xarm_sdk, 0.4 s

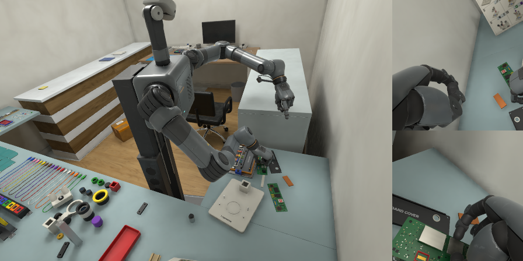R 485 24 61, 0 1 -100, 98 -18 0, 8, tips 17 29 108, 25 61 110, 6 45 63, -14 42 57. L 563 149 314, 8 -4 -100, -39 92 -7, 0, tips 35 -77 94, 30 -110 121, 6 -40 64, -13 -37 59. Base. Camera 386 -788 877, -24 78 -58, 97 20 -12
right.set_servo_cartesian([485.2, 23.8, 61.4, 180.0, -0.8, 79.8])
right.set_gripper_position(69)
right.move_thumb(16.7, 28.9, 108.1)
right.move_index(25.2, 61.4, 109.7)
right.move_middle(5.6, 45.0, 63.4)
right.move_ring(-13.5, 42.3, 56.7)
left.set_servo_cartesian([563.4, 149.4, 314.3, -175.9, 3.3, -157.0])
left.set_gripper_position(0)
left.move_thumb(35.1, -77.3, 94.3)
left.move_index(29.5, -109.9, 120.7)
left.move_middle(5.6, -40.0, 64.5)
left.move_ring(-13.0, -37.4, 59.3)
base.move(0.0, 0.0, 0.0)

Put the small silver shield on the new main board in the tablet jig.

right.set_servo_cartesian([430.1, 84.2, 57.1, 179.9, 0.0, 70.3])
right.set_gripper_position(0)
right.move_thumb(20.3, 42.1, 102.1)
right.move_index(24.3, 48.6, 102.7)
right.move_middle(5.6, 45.0, 63.3)
right.move_ring(-13.4, 42.6, 57.3)
left.set_servo_cartesian([563.6, 149.4, 314.6, -175.9, 3.3, -157.0])
left.move_thumb(35.2, -77.1, 94.1)
left.move_index(29.5, -110.1, 120.6)
left.move_middle(5.6, -40.0, 64.4)
left.move_ring(-12.8, -37.4, 59.6)
